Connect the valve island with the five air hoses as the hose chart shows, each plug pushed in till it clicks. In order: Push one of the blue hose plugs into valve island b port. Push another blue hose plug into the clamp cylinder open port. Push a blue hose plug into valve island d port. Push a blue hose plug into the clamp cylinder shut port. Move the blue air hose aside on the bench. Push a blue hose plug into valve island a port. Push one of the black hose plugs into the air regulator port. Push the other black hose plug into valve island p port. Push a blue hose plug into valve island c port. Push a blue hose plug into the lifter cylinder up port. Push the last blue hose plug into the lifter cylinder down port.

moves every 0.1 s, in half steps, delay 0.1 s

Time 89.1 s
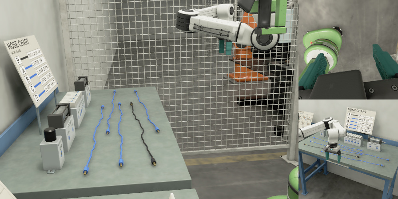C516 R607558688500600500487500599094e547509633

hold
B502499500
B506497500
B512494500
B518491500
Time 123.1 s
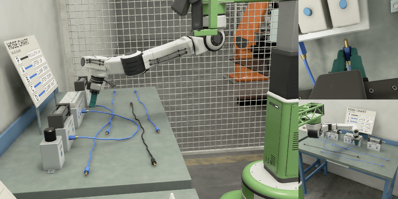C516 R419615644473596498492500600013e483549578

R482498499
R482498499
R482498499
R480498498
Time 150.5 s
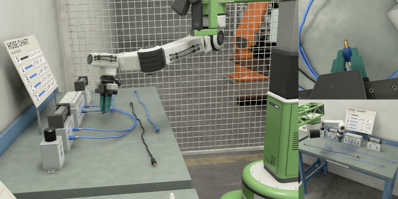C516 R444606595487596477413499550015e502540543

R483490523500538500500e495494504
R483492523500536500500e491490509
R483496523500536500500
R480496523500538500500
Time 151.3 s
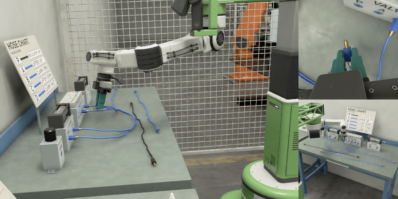C516 R436605605477597488452500588015e499539546

R478510520500538500500e493498508
R477512517500538500500
R475518516500536500500
R473522512502534501500
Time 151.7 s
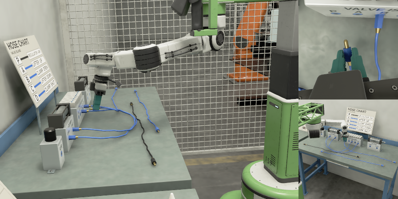C516 R431608608475597494478500598015e497540548

R471528507502528501500
R471532503500518500500
R483522502
R495506502499502502500
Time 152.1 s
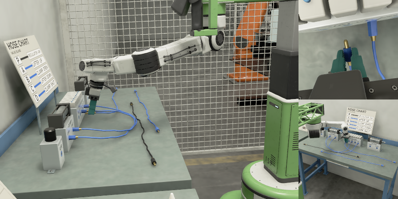C516 R425614609474597498492500600015e496544551

R500498500
hold
hold
R493500505
R486498508501502498500
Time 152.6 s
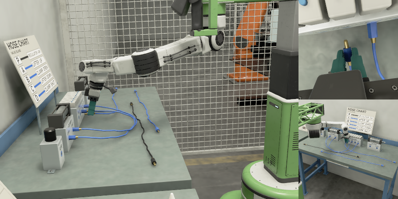C516 R425614609473596498492500600015e496544551

R483498507
R483498502500502500500
R483500502e492494511
R482500499
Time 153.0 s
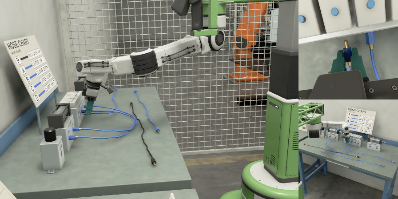C516 R421614611474597499494499600015e494544554

R482498499
R482498499
R482498499
R478498499
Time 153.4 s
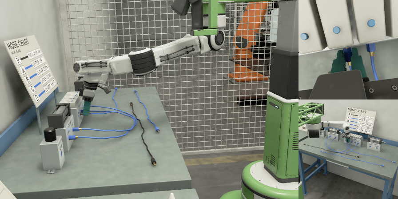C516 R418614610475597499494500600015e492544556

R478498499
R476498498
R476498498
R485498499
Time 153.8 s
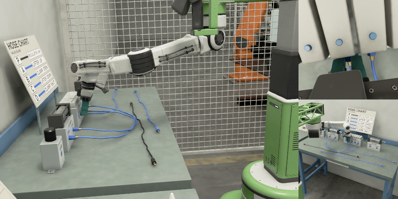C516 R416614610476597499494500600015e491544558

R491498500
R498498499
R503498499
R504496500
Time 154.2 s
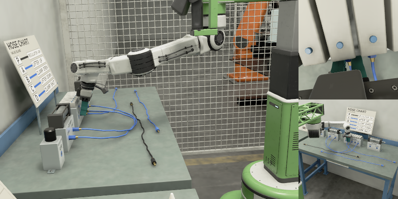C516 R416614610475597499494500600015e492544557

hold
hold
R502498501500500500516
R500500500
R498500499
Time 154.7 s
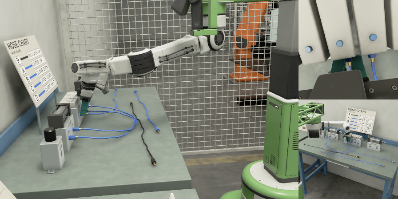C516 R416614610474597499494500600015e492544557

hold
hold
hold
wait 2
R522470501e503478486
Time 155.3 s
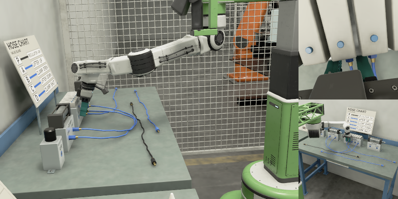C516 R415614610474597499494500600031e492545557

R542442498500496500500e513460468
R559432480500486500500
R567440461501476498500
R570462435501468498500
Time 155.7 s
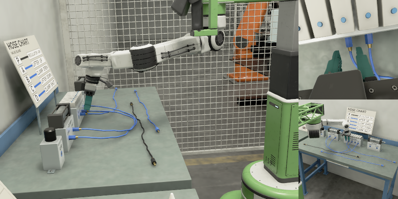C516 R425604608474596497487500599031e497537548

R566484417498466499500e556484435
R563498407498464499500
R561502406501462498500e569522440
R558504406501462498500e571530445
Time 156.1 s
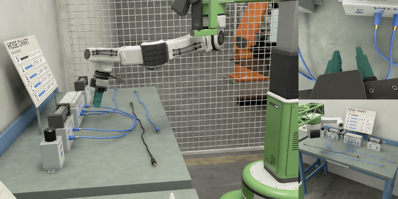C516 R438600591475596491463500593031e511537534

R556502410498462499500
R555502412498462499500
R555502416500462500500
R555502416500464500500e568516467
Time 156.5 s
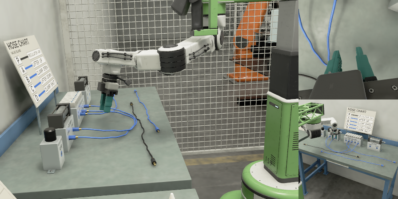C516 R451601572479597484439500579031e526540525

R552502417500464500500
R552502417499462497500
R554502418499462497500
R554502418500462500500e567496477
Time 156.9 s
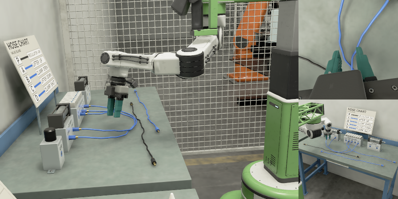C516 R462601555485597479420500560031e541542519

R554502418500462500500
R554502418498464499500
R555502416498464499500
R557502413500462500500e569502490
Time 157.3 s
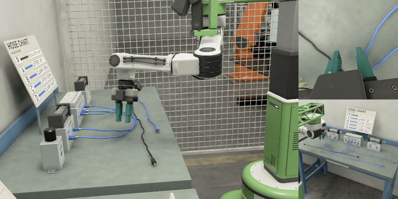C516 R474602537491597476407500536031e556542516

R558502411500462500500e568496492
R561502410500464500500e566496495
R561504410500464500500e563500498
R558514411500466500500e556506501
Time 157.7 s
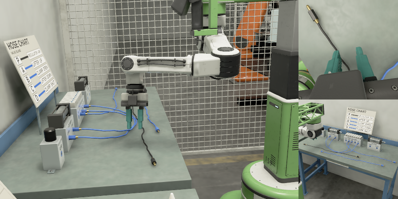C516 R487603518498597474400500509031e571542515

R553528415498468499500e548514504
R543538430498474499500e534520505
R531540448500480500500e522520505
R518526471
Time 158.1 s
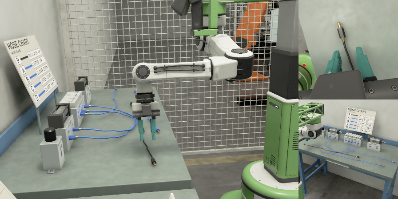C516 R498609502503597474401500487031e578546516

R508510490500496500500
hold
hold
R501514494
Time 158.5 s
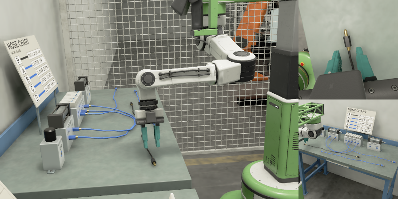C516 R499612500504597475401500484031e579546516

R502532488
R503544486
R503544486
R502538488498500499500
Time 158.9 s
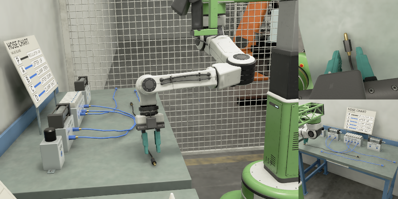C516 R500619497504597475401500484031e579551517

R502526492
R499514497
hold
hold
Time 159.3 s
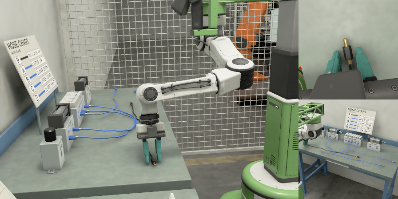C516 R500624496505596474401501484031e579553518

R502498501500500500469
hold
hold
hold
hold
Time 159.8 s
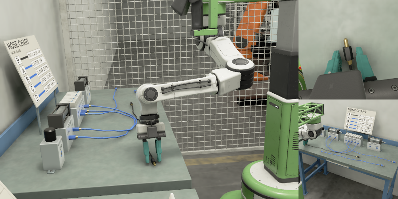C516 R500623496505596474401501484025e579553518

hold
hold
hold
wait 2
R498470508500508500500e503480495
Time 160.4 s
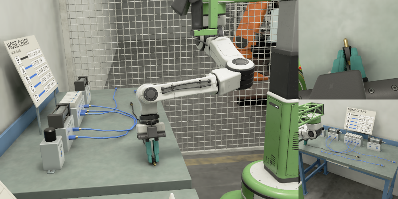C516 R500623496505596474401501484013e579553518

R494442515500516500500e508462490
R488432518500526500500e508458490
R478438515500534500500e502462492
R464448512500538500500e488470493
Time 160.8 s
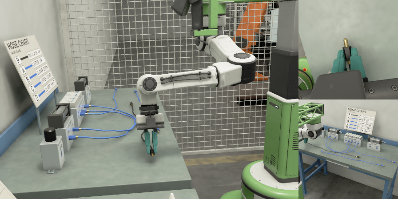C516 R498613499501596473400500498013e580545516

R454462509500538500500e476474494
R447478505499538502500
R444488502499538502500
R444494499499538502500
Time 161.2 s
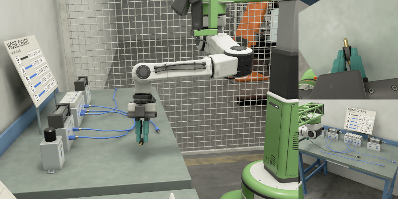C516 R488606500493596474403500526013e574542515

R445498497497538501500
R445500497497538501500
R445498500499538502500
R447498501500538500500e465496501
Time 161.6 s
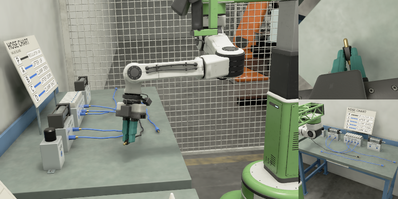C516 R476605499486596476415500552013e566542515

R448498499499538502500e465494501
R446500498499538502500
R446498498499538502500
R445498500499538502500
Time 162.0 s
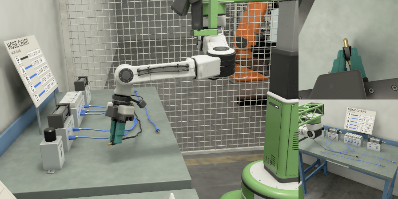C516 R465605499479596481433500574013e558542515

R447500501499538502500
R445500500499538502500
R444500499499538502500
R443504501499538502500
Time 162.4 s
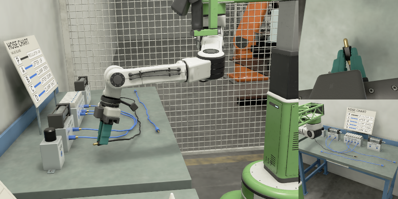C516 R453605499474596487456500590013e549544517

R441510500499538502500e443506517
R441518500499538502500
R441526500499538502500
R445536500499528502500
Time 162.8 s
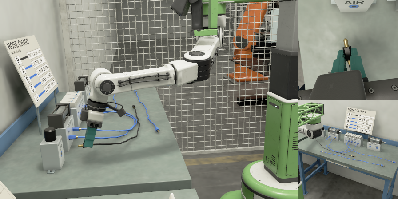C516 R441608498470595495482500598013e536547522

R454538500499518502500
R475526500
R491510500498502499500
hold
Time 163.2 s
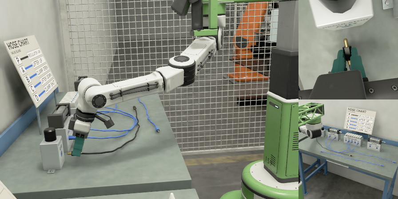C516 R433615498470595498494500600013e528550526

hold
hold
R496498503
R492498507
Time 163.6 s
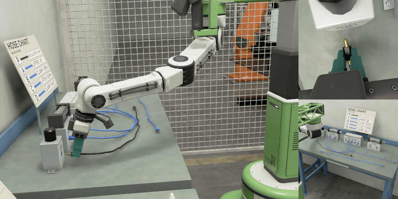C516 R432615498470595498494500600013e528550526

R490496510
R489498508501502498500
R488498505
R488498505
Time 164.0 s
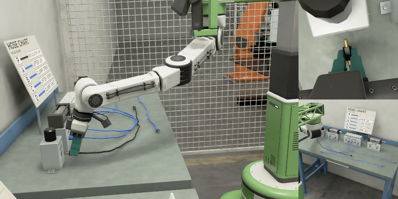C516 R430614500471596499495499600013e525549528

R488498500
R484500500
R482500499
R482498499498500499500
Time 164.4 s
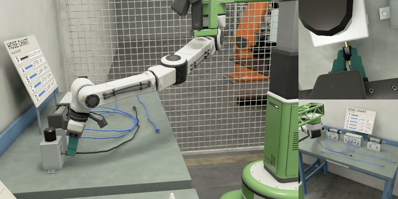C516 R427615499471596499495500600013e521549530

R478498502
R477498501
R477498501
R473498499
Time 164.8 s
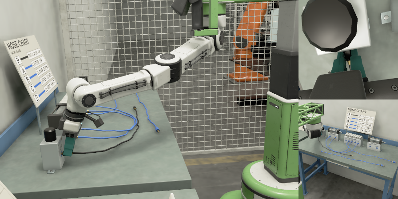C516 R425614499473596499495500600013e515548533

R475500500
hold
R490500501
R496500503
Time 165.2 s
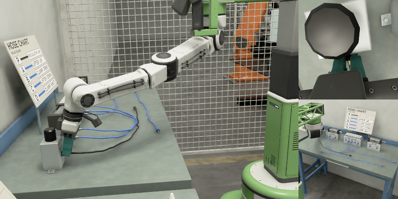C516 R424614499473596499495500600013e514547534

R499500502
R501498503
R501498503
hold
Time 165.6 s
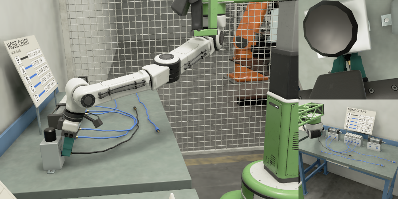C516 R424614499472596498494501600013e516548533

R501498503
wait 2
R502498501502500501518
R500498500
hold
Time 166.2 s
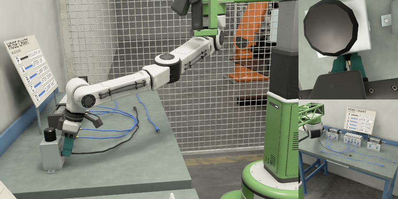C516 R424614499471596498494500600013e516548533

hold
hold
hold
hold
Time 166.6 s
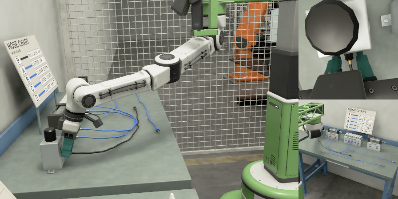C516 R424614499471596499494500600031e516548533

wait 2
R522470501500502500500
R543440505500504500500e565472451
R558430523500510500500e581466444
R560442553501518498500
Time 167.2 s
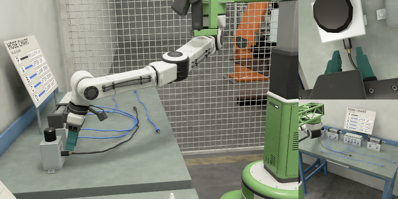C516 R431605501471596499498500600031e527544525

R554464580501524498500
R544486599501526498500
R538500610501526498500e537506486
R535502610501528498500e528504490
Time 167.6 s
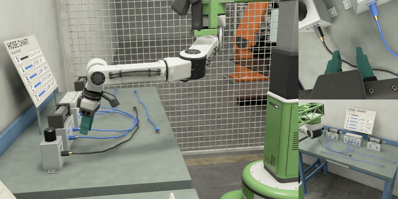C516 R440601521472596504515501599031e540544520

R535500610501530498500e519506494
R535502610501530498500e513508498
R535502610501530498500e507506499
R535504610501532498500e499508502
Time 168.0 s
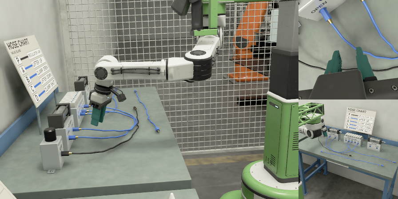C516 R447601544474596509536501593031e543545519

R535504610501532498500e494508503
R534502610501532498500e488506505
R534502610501532498500e480504507
R535504610501534498500e474506511
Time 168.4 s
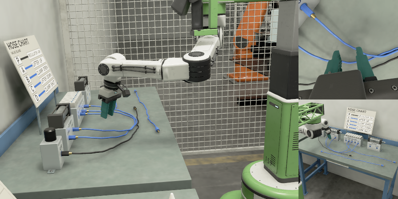C516 R454602567477596515557500582031e540546520

R536502609501534498500e471506511
R535500608500532500500e465504515
R535502608500532500500e457504520
R535502608501532498500e450504525
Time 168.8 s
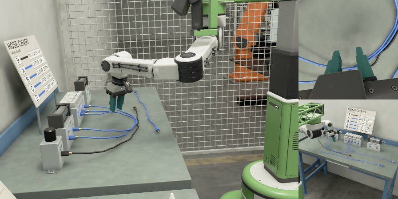C516 R461602590482596520575501566031e533547523

R535502608501530498500e445506529
R535502608500530500500e440506535
R535502606500530500500e437504541
R535502606500528500500
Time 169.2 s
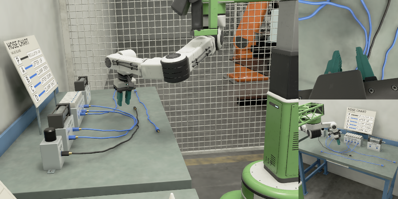C516 R468603613487596523588500548031e520548530

R535502608500528500500
R533504607500528500500
R532514604500526500500e431510567
R530526599500522500500e438516571
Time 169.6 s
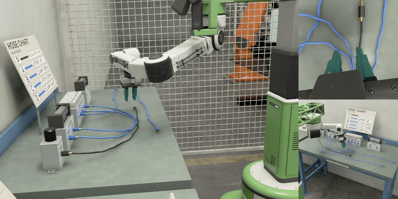C516 R474604636492597525596500530031e505550543

R524538581500518500500e454524564
R517542560500516500500e469526552
R510528533e485516528
hold
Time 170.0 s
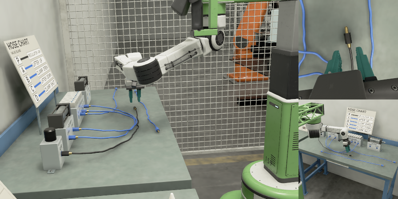C516 R478612649495597525598500519031e497554553

hold
R500498500
hold
R500508504
R498522512501500498500
R495536518
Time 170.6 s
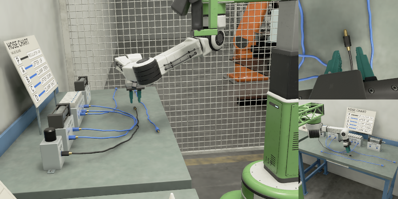C516 R478613650495597525598500519031e497555555

R496544516
R498542512500502500500
R499532511
R501518507
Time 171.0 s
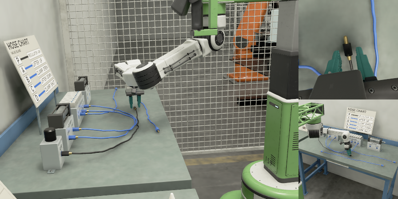C516 R477622653496597526598499518031e497561558

hold
hold
R500500500500500500468
hold
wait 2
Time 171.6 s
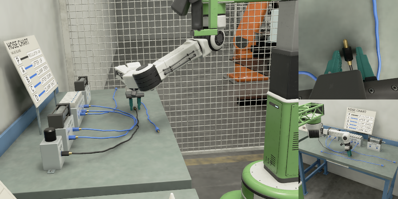C516 R477624654496597526598499518031e497561558

hold
hold
hold
hold
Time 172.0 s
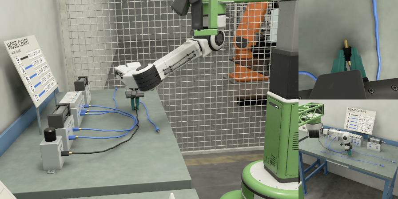C516 R477624654496597526598499518013e497561558

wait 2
R501466489500492500500
R498432478500482500500e500462475
R489420466500472500500
R480430457500464500500
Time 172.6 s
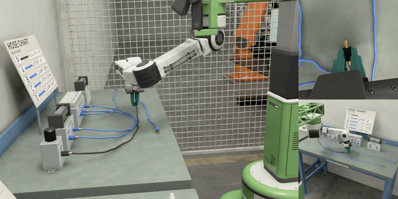C516 R476613649493597525595500530013e497555554

R466450450500460500500
R456470446500460500500
R450486445500460500500
R450496445500460500500e521494475
